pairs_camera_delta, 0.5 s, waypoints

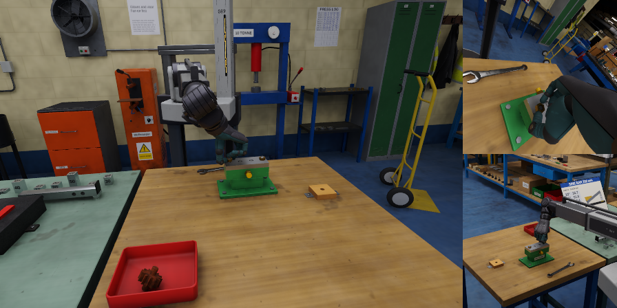R -4 26 770, 2 93 36, 72 -26 64, 6, tips 17 30 104, 18 65 105, 6 36 87, -9 32 78, -18 32 70. Base. Camera 394, -2 -93 -36

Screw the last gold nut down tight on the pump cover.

position x=+0 y=+0 z=+0 rotation rx=+0.1 ry=-0.1 rz=+0.1 grip=-5 thumb thumb_x=+0 thumb_y=+0 thumb_z=+0 index index_x=+0 index_y=-6 index_z=-2 middle middle_x=+0 middle_y=+0 middle_z=+0 ring ring_x=+0 ring_y=+0 ring_z=-1 little little_x=+1 little_y=-1 little_z=+0 | base forward=+0 left=+0 turn_left=+0.0
